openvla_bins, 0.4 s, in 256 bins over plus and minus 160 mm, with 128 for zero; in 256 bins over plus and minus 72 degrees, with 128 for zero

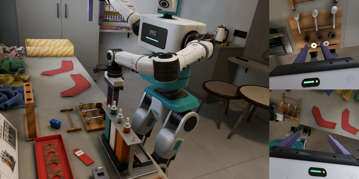R -213 -372 1217, -10 91 40, -53 -39 75, 128. L -112 87 1090, -11 91 40, -43 -41 81, 56. Base. Camera 1362, 10 -91 -40

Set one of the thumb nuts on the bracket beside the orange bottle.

128 128 128 128 128 128 255 128 132 130 128 128 128 80 128 128 128
